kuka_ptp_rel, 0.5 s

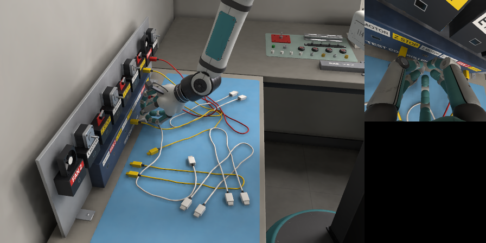R joints 14 70 94 24 -36 101, 713 -228 56, 67 -42 -61, -67 -69 -26, 24, tips 0 -21 146, 19 -6 146, 11 15 146, -12 16 146, -19 -6 146. Torso joints 896. Camera 723 708 688, -10 -80 -59, -99 14 -1

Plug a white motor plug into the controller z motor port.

PTP_REL {A1 -2.37, A2 -0.68, A3 -1.94, A4 17.95, A5 3.86, A6 -9.80}
GRIP(27.9)
